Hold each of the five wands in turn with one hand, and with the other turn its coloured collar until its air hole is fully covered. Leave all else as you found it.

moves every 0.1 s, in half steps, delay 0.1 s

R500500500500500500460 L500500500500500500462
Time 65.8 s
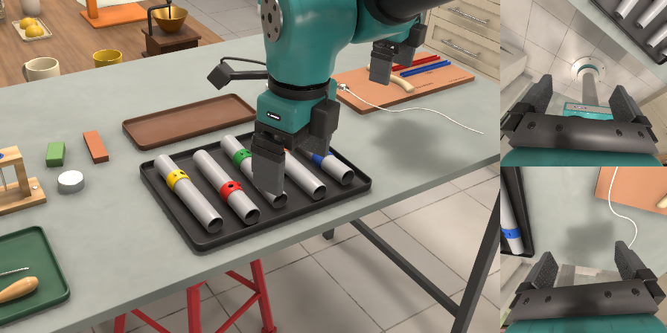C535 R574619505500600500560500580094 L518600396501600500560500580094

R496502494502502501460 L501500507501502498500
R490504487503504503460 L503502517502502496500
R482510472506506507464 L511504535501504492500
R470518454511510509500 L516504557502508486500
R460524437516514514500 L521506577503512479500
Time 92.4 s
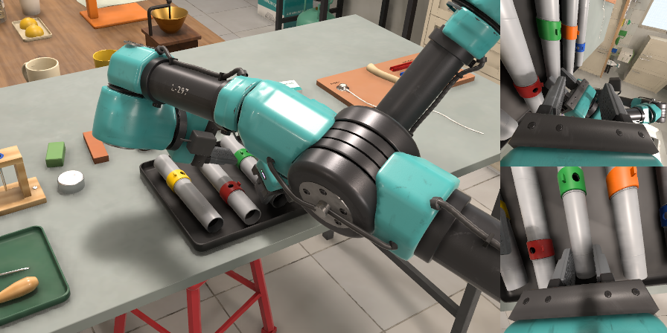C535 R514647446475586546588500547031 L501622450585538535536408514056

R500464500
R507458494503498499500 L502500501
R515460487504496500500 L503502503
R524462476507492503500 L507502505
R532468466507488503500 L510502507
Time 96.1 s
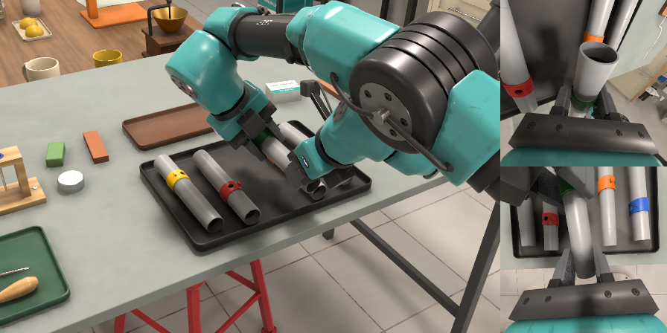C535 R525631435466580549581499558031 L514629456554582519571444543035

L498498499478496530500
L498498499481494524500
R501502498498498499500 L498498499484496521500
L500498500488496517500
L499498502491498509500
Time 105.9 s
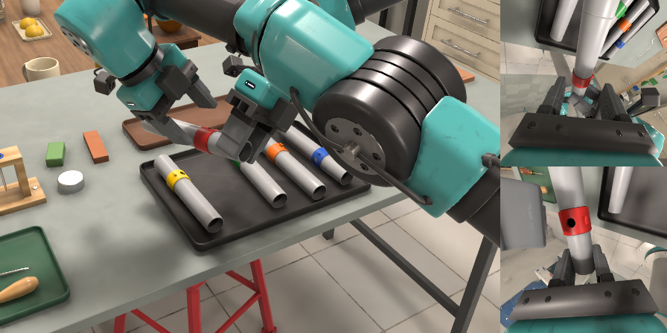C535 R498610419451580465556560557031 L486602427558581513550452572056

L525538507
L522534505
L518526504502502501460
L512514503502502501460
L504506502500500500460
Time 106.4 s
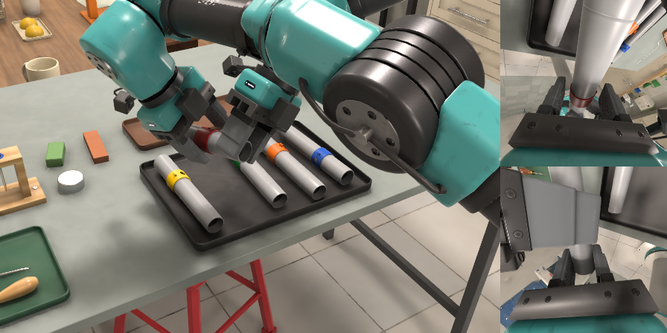C535 R498610419451580465556560557031 L492611429557581513551453572055

L500502500500500500460
L500500500500500500490
L502500501500500500490
L502500501500500500490
hold
L500500500
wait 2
L502500501508498492500
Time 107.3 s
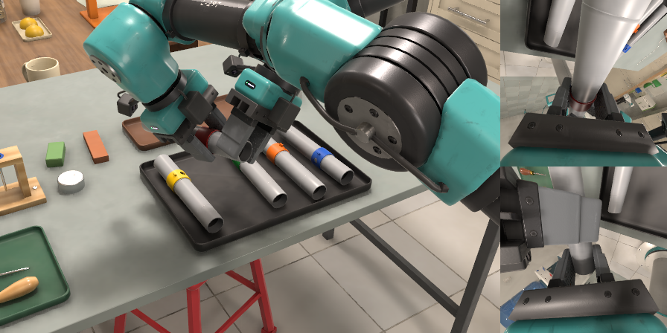C535 R498610419451580465556560557031 L492612429557581513551453572040

L501498503517496486500
L501498503523496482500
L503498503527496479500
L504498502528496477500
L502498501528496475500
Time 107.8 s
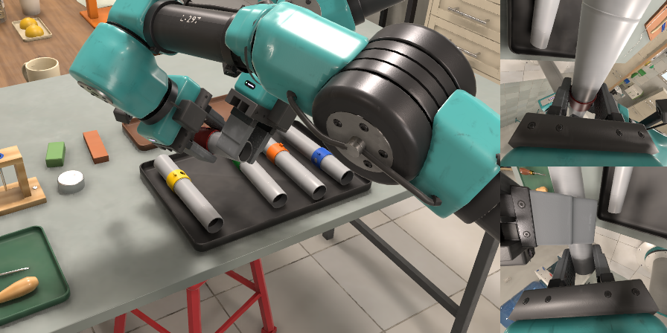C535 R498610419451580465556560557031 L493611429567569527541435564040

L501498503530496476500
L501498503529496478500
L502498501528496477500
L502498501528496475500
L502498501530496476500
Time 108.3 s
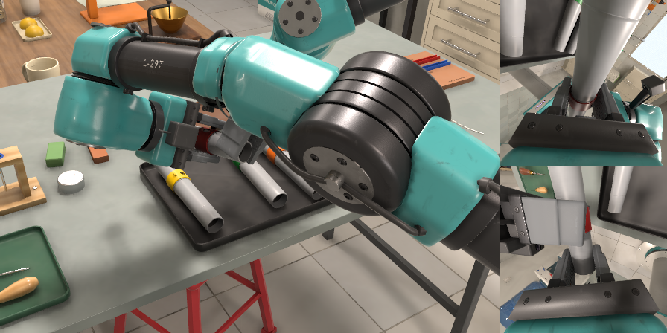C535 R498610419452580464556560557031 L493610430577543546522413545040

L502498501529496478500
L502500501524496480500
L502500501520498485500
L502500501516498489500
L501502498510500491500
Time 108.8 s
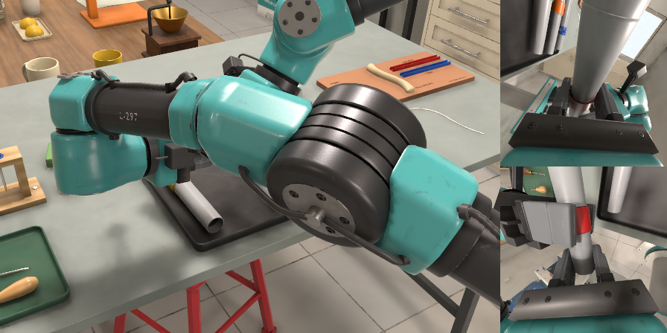C535 R498611419452580465557559557031 L493609430581515557502403522040

L500502500506500496500
hold
hold
R500500500500500500500 L500500500500500500500
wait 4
L500502500500500500516
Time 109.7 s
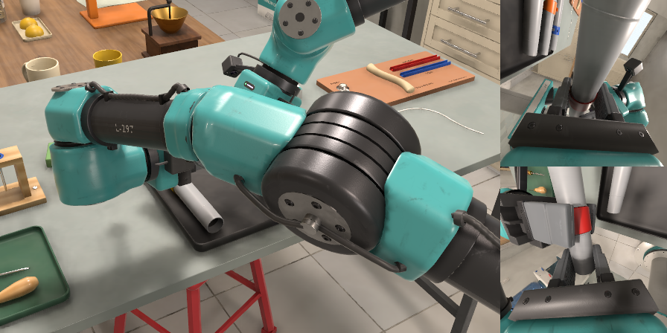C535 R498611419452581465557558558031 L493609430581509558498402518040

hold
L500500500
hold
hold
hold
L497500497
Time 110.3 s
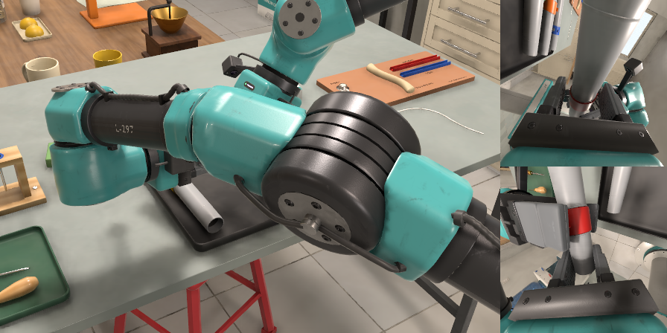C535 R498611419452581465557559558031 L493609430581509558498402518056

L490500493
R500504500501502498500 L479498484
R501508503503502497500 L466498474
R503518508510506493500 L458502466500502504500
R507530514516510488500 L459508460500504511500
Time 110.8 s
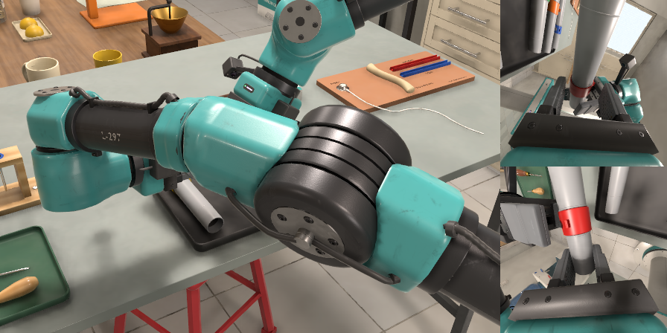C535 R499612419453582468559556558031 L487609425581510558499402518056

R508540517521512483500 L460518456500508520500
R506546520523514482500 L463528451501510527500
R507548523524516480500 L466534448501512531500
R510548522525518478500 L467536446503514534500
R510548522526518481500 L471536452501514531500
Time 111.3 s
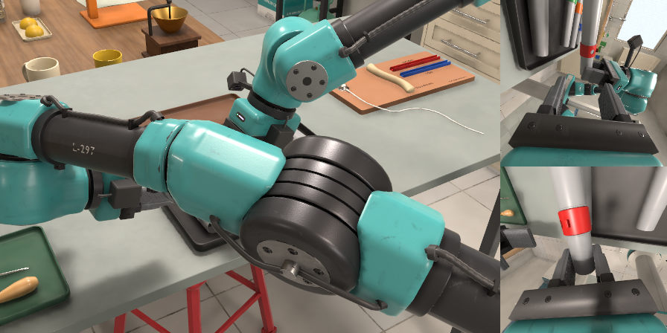C535 R501624424466593491574533558031 L476615412581528551523404516056

R510546522526516481500 L475530458501512527500
R509544519524514480500 L481522470500508520500
R507544518523514482500 L487516481501504513500
R509544515520512485500 L495508491500502509500
R506540511514508489500
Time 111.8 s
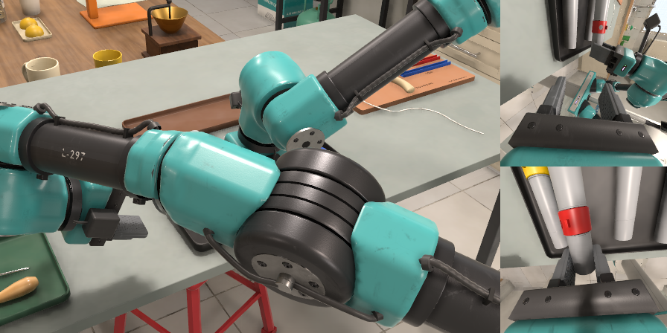C535 R503636430483597516586506551031 L471622404578543546542410512056

R504536506507506494500
R501532503
R500530500 L500500500
R500524500
R502520501
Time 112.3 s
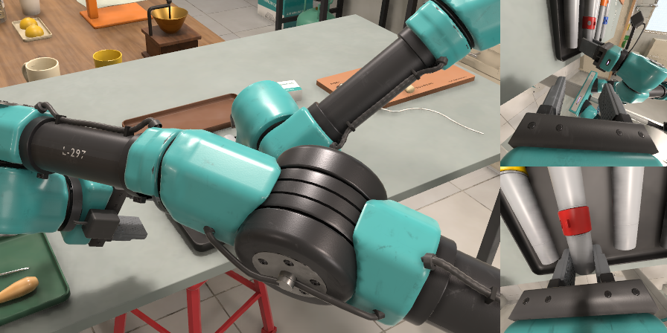C535 R504645431488597521588500548031 L471622403578544545543411512056

R502518501
R500512500
R500506500
R500504500501500498514
hold
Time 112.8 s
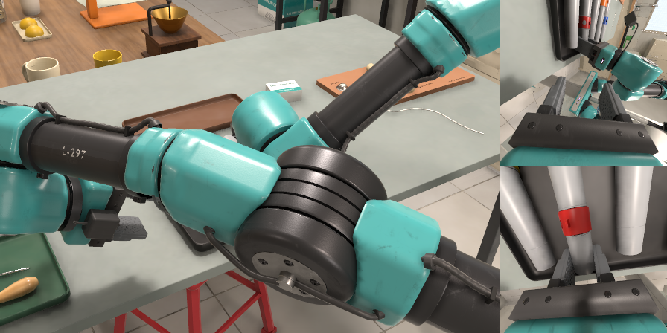C535 R504649431488597521588500548032 L471622403578544545543411512056

hold
hold
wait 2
R500492500
R500482500
R498466499
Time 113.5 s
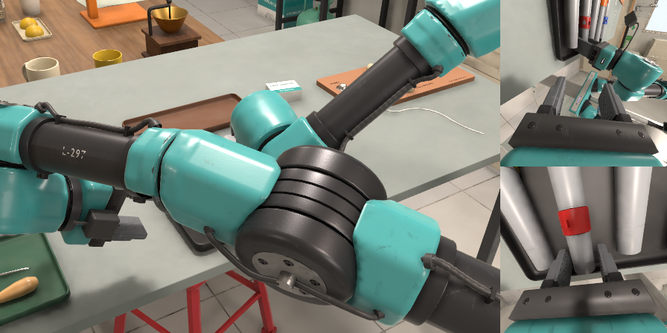C535 R504648431489597521588500548045 L471622403578544545543411512056

R496456500502498501500
R487456499507498505500 L500500500500502500500
R475462498512498507503
R459472495517496510500
R448484494523494512500
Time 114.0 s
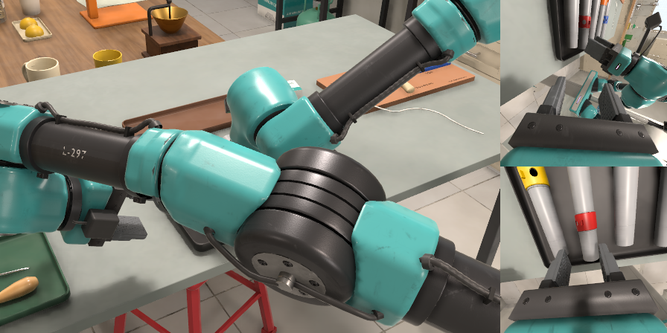C535 R500637431484595527587500550048 L471622403578544545543411512056

R447492496522496514500
R451496496520496513500
R465496495516496509500
R479498497510498507500 L498500499
R491500500
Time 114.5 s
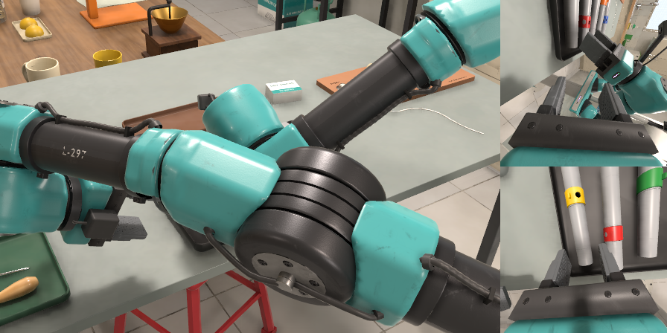C535 R488635429474587542585500553048 L471622403578544545543411512056

L500500500
hold
hold
R500510500
R501524498
R501538498502500501500
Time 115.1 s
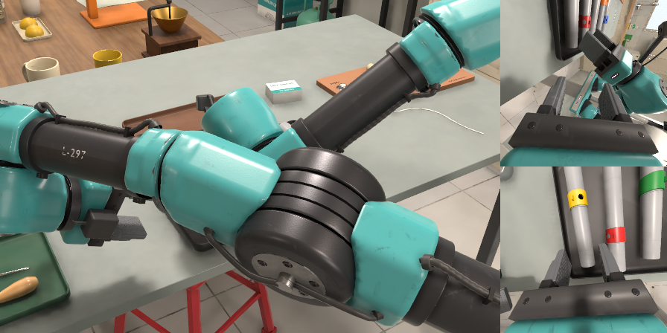C535 R487636429473586543585500553048 L471622403578544545543411512056

R500546500
R500542500
R500532500500500500460
R500520500500500500460
R500510500500500500460
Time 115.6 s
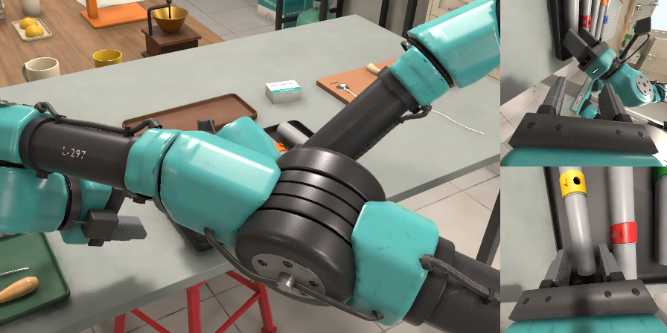C535 R487646429472585544585500553048 L471622403578544545543411512056

R500502500500498500461
hold
hold
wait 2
R500494500
R500488500 L501500503
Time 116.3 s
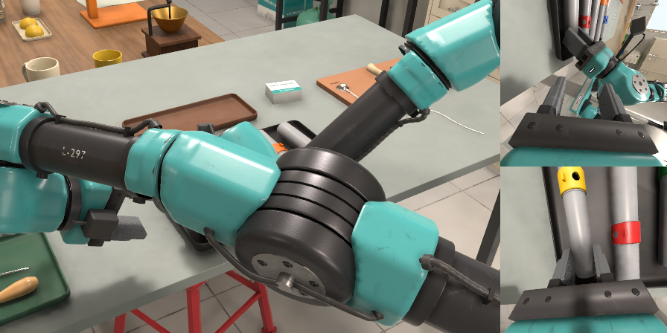C535 R487647429472585544584500554031 L471622403578544545543411512056

R500474500 L504500511
R503464499 L511500525
R513460495501498503500 L523500547
R525460489507496505500 L531500568
R541464481509490509500 L538500582
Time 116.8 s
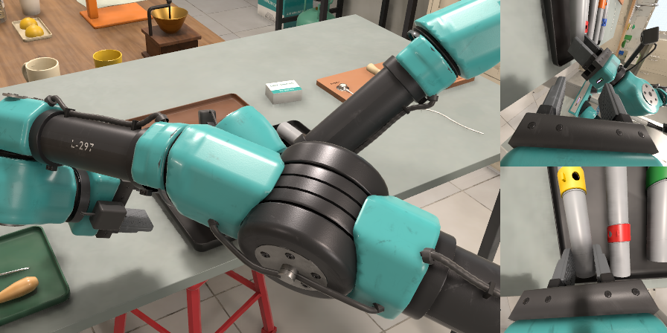C535 R489640429471585544584500554031 L473622409578544545543411512056

R558470473512486512500 L542500588
R564476474512486512500 L538500582
R560484472510486511500 L529500568
R544490480507490510500 L520500548
R527494488504494506500 L513498530
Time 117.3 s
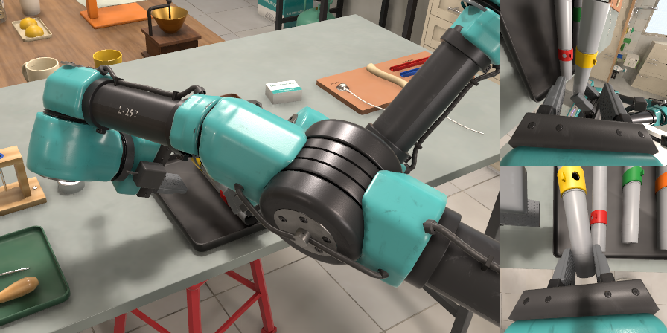C535 R503632422458577549577502563031 L483622431578544544543411512056

R511498494 L505500513
R503498499502498501500
R500500500
hold
L502500501
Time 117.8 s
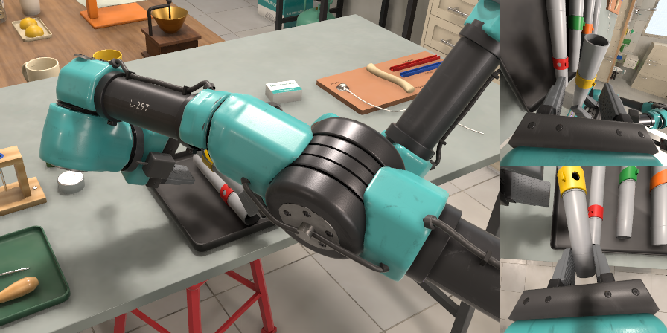C535 R507632420454574549575503566031 L485622435578544544543411512056

L509502504
L517506510
L528510517
L535514520
L531514518
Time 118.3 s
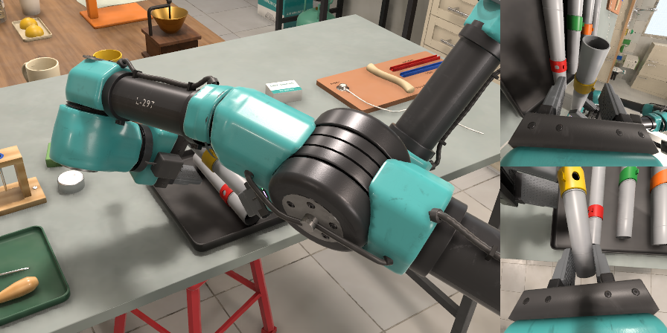C535 R507632420454574549575503566031 L489623437578544544543411512056

L523514512501500503460
L514508508501500503460
L505502502500500500460
L502502501500500500460
L502500501500500500500
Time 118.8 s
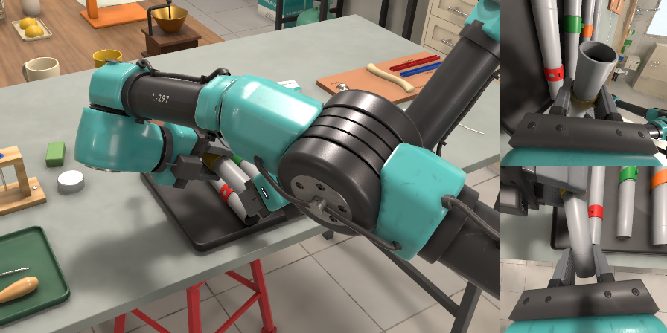C535 R507632420454574549575503566031 L494626440578544545544411512036

hold
hold
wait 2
L500500500492498508500
L498502499486494516500
L498502499481492522500
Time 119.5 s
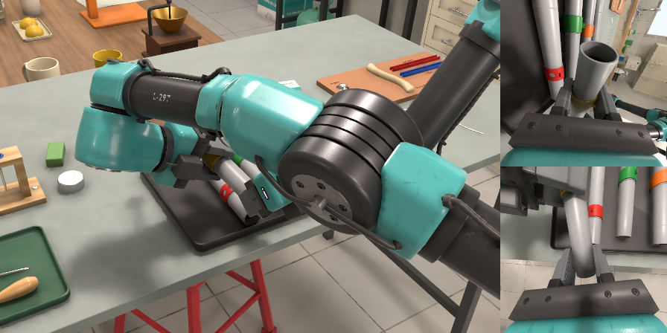C535 R507632420454574549575503566031 L494626440577547544546412514035

L498504499476492524500
L498502499474492528500
L496502498474492528500
L498500499477492527500
L498500499477492527500
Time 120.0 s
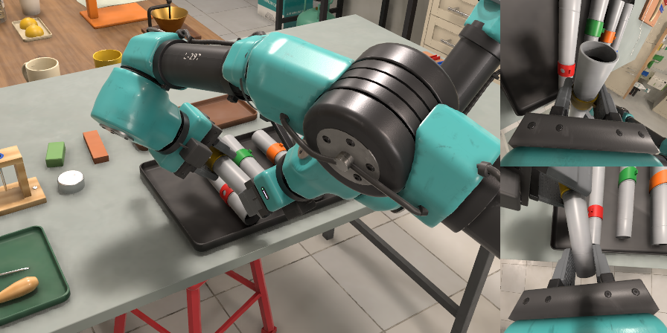C535 R507631420454574549575503566031 L494627440559572537563430534035

L496500498474492528500
L496500498474492528500
L496500498477492527500
L496500498477492527500
L498500499479492523500
